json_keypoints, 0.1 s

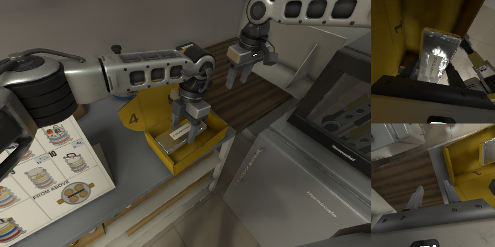R 531 -253 193, 7 5 -100, -36 93 2, 50. L 417 -58 118, -14 20 -97, -87 -48 3, 67. Base. Head -10 50. Camera 116 -13 517, 63 -11 -77, -17 -98 0
{"right": {"points": [521.5, -258.9, 312.2, 543.2, -286.3, 192.1, 517.8, -220.7, 193.2]}, "left": {"points": [434.3, -82.1, 234.3, 379.2, -78.9, 119.2, 455.3, -36.7, 116.9]}, "base": [0.0, 0.0, 0.000], "head": [-0.175, 0.874]}

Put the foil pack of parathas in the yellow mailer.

{"right": {"points": [521.6, -259.4, 312.0, 543.2, -286.7, 191.9, 517.8, -221.1, 193.1]}, "left": {"points": [444.7, -102.4, 220.3, 390.6, -98.6, 105.2, 465.2, -57.4, 103.0]}, "head": [-0.176, 0.873]}
